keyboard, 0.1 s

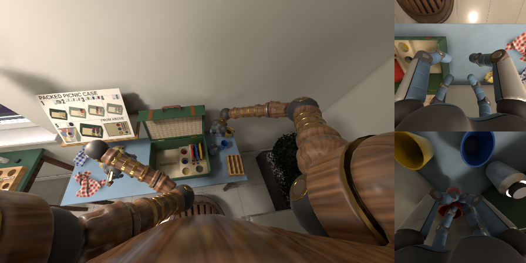R 156 963 593, -13 99 6, -95 -10 -31, 8, tips 0 -16 178, 6 -2 178, 1 12 180, -15 0 179. L -419 785 231, 0 100 0, -61 0 -79, 65, tips 0 42 179, 42 0 179, 0 -42 179, -42 0 179. Base. Camera 1083, 0 84 54, 100 0 0

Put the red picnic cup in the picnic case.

R> d2 r11 s1 x8
